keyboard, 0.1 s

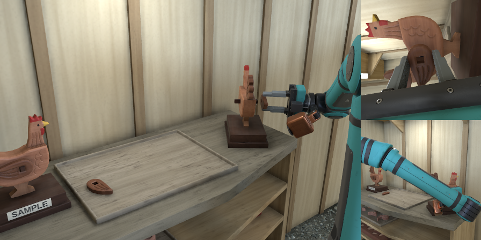R 281 438 1210, -99 -1 14, 0 100 9, 41. Camera 565, 0 38 92, 100 1 0

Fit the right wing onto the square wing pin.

> x10
